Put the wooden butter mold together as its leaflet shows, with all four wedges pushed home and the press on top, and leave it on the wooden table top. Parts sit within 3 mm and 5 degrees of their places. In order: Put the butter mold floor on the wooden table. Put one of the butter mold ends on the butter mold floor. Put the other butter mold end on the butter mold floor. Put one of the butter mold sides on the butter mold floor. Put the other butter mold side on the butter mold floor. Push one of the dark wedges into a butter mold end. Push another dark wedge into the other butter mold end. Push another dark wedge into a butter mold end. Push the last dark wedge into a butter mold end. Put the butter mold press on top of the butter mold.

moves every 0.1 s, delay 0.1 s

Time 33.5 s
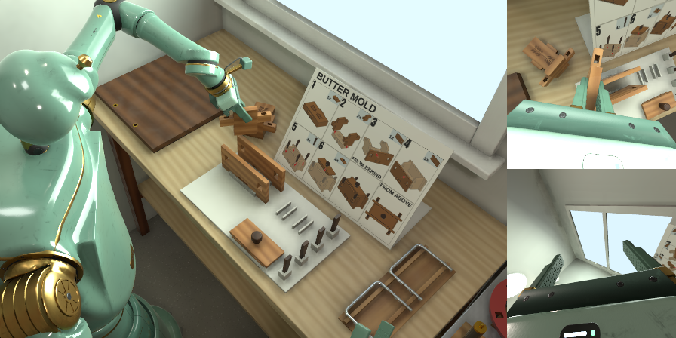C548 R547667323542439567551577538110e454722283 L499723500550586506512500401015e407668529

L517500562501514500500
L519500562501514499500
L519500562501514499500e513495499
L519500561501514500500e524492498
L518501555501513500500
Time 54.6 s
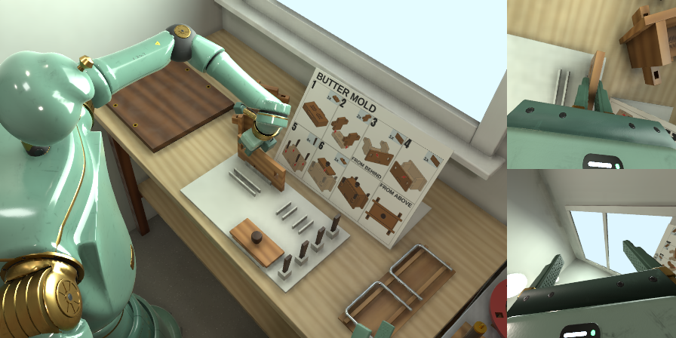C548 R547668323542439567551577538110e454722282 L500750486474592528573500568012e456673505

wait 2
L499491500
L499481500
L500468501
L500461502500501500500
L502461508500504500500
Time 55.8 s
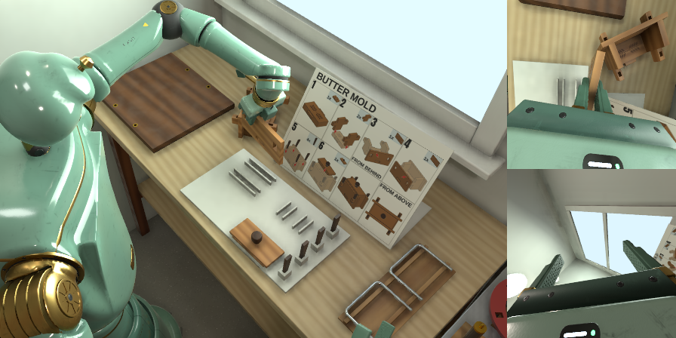C548 R547668323542439567551577538110e454722282 L504726502483593534589500546012e449658510

L527493557500531500500
L534493555500532499500
L538493548501531499500
L538495540501528499500
L535500530501523499500
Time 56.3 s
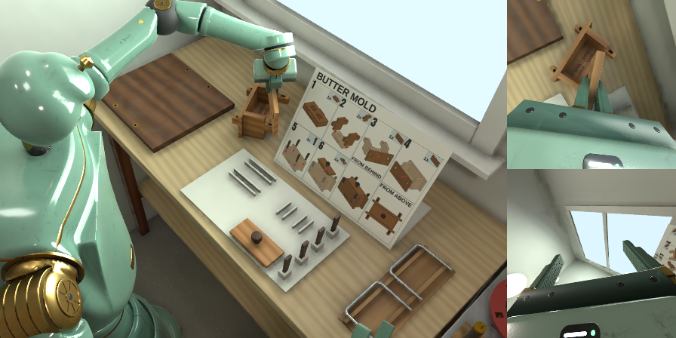C548 R547668323542439567551577538110e454722282 L519723527500593537600501496012e449660511

L529507523500518499500
L521516516500513499500
L514525511500509499500
L508536506500505499500
L504543501500502499500
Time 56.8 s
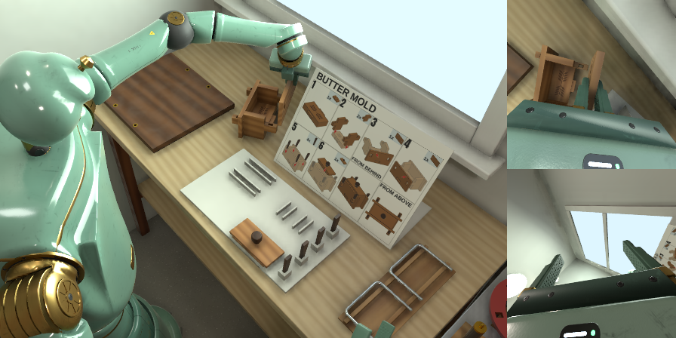C548 R547668323542439567551577538110e454722282 L531731538510593536596501470012e455669506

L501541499
L500534498
L499524498
L499516499
hold
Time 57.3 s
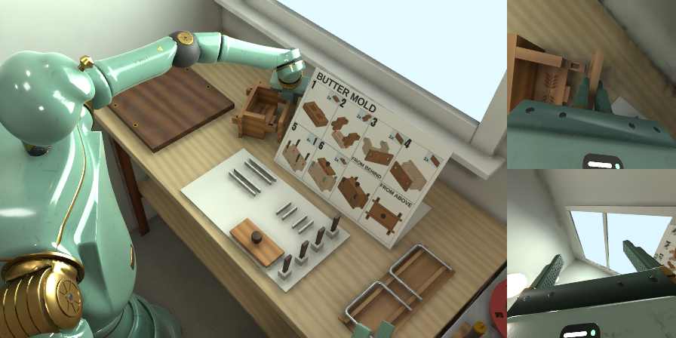C548 R547668323542439567551577538110e454722282 L532749538511593536595500470012e457678504

hold
L499499499
hold
hold
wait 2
L498501500
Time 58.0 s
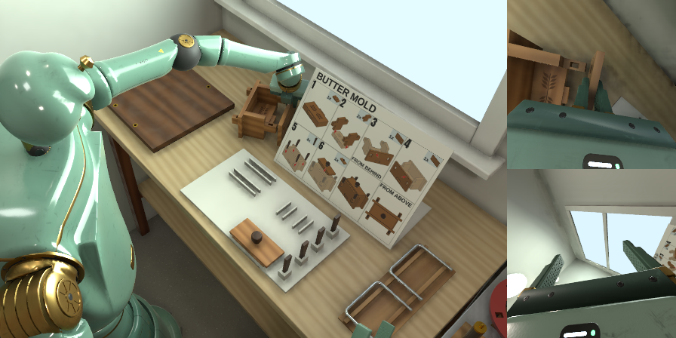C548 R547668323542439567551577538110e454722282 L531751538511593536595500470012e457679504

L496503501
L497504501
L498503500
L499502499
hold
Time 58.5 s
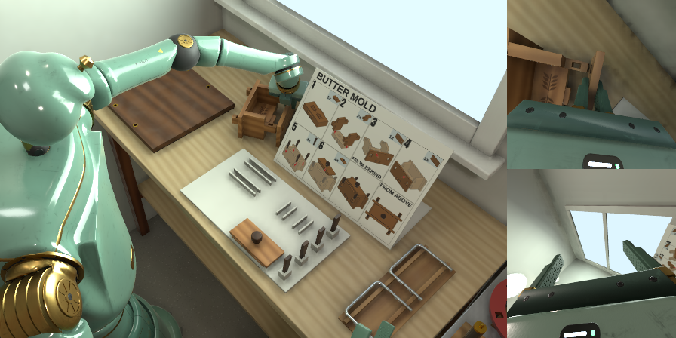C548 R547668323542439567551577538110e454722282 L531752538511592536595500470012e457679504

hold
L497501500
L495501501
L495501502
L495501502
L494501502
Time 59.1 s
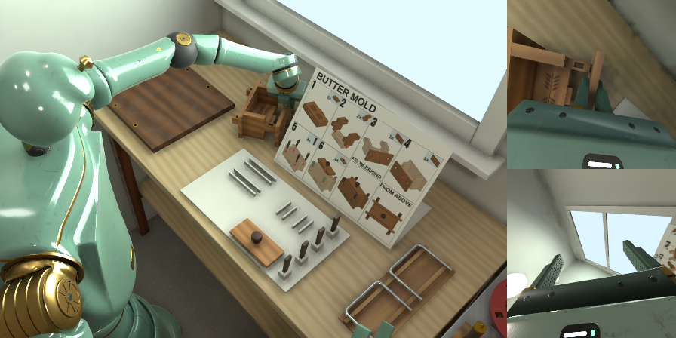C548 R547668323542439567551577538110e454722282 L529752538512592536595500469012e455679506

L493501502
L492501502
L491501503
L491501503
L491501503
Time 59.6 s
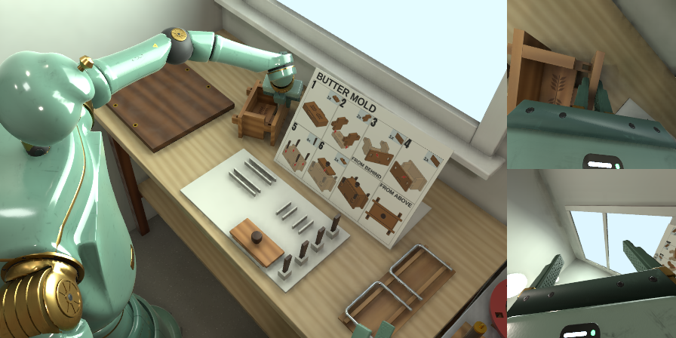C548 R547668323542439567551577538110e454722282 L526752539512592536595500470012e451677509

L491501503
L491501503e493496505
L492501503e495496504
L493501503e495497503
L493501502
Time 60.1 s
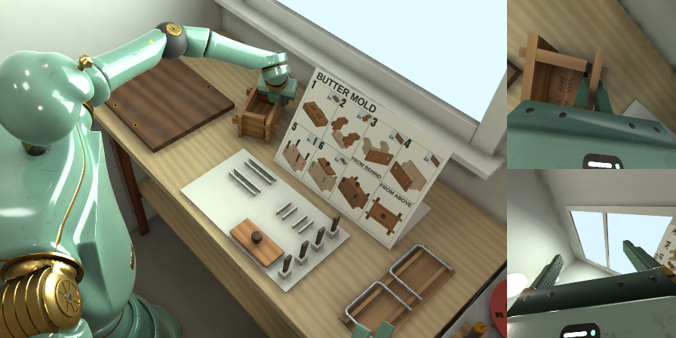C548 R547668323542439567551577538110e454722283 L522752541512592536595500470012e448676512

L493501502
L494501502
L495501502
L497500501
L498500501500500500524
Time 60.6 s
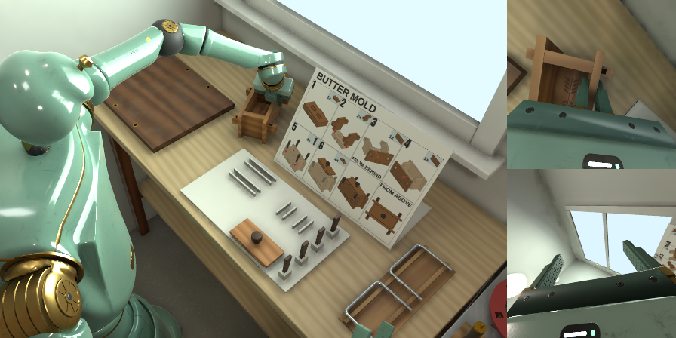C548 R547668323542439567551577538110e454722283 L520752541512592536595500469012e446675514

hold
hold
hold
hold
hold
L499490500
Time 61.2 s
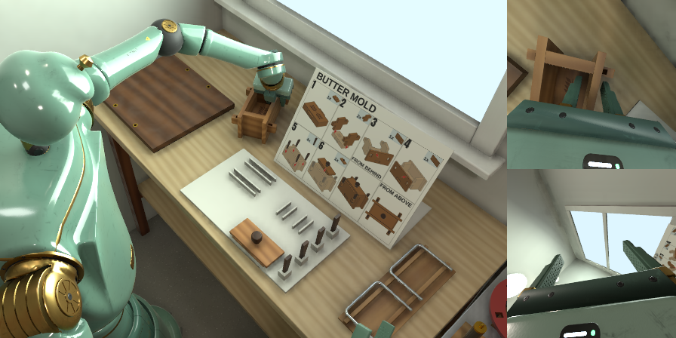C548 R547668323542439567551577538110e454722283 L520752541512592536595500470036e446675514

L499480499
L499469497
L499464494500501500500
L498467486500502501500
L497475476500503501500
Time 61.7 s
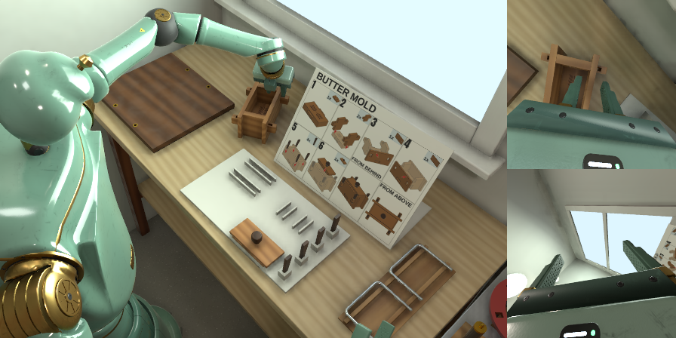C548 R547668323542439567551577538110e454722283 L519737538512592536595500468036e443667516

L496484463499504500500
L495491452499505500500
L494496442499506501500
L493498436499507501500
L493498432499508501500e513490490
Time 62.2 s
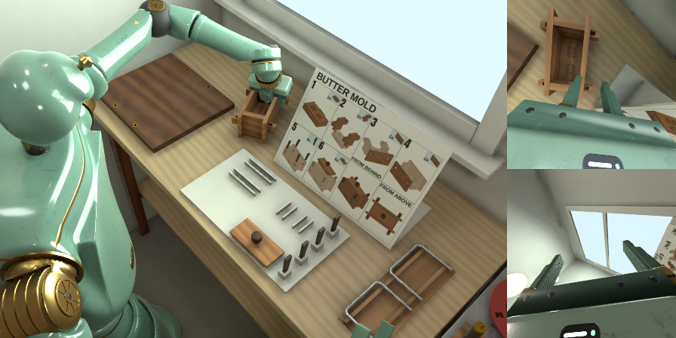C548 R547668323542439567551577538110e454722283 L517732512516593534591500459036e442662516

L493498431499508501500
L496499431499507501500
L501498432499507501500
L508498432499508501500
L516498433499508501500
